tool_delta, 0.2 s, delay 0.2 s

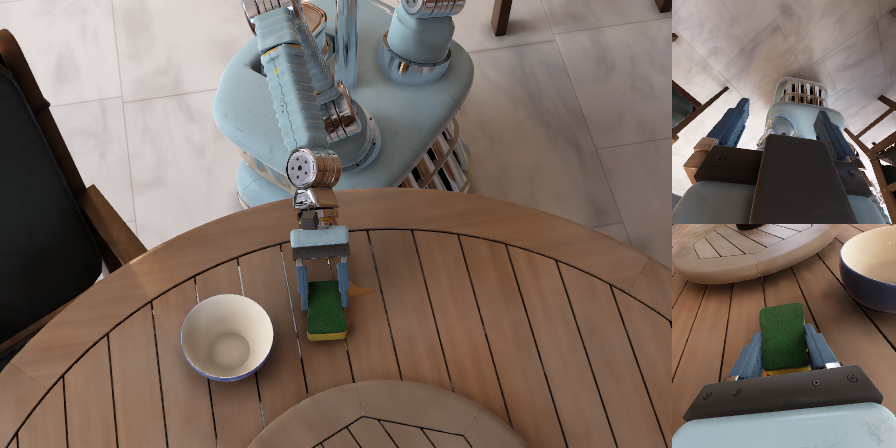R -18 1662 852, 8 46 -89, -100 0 -9, 55. L 513 1557 1489, 0 100 0, -57 0 -82, 94. Camera 1686, 0 86 52, 100 0 0

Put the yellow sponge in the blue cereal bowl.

R492418485500499500498 L500500500500500500500
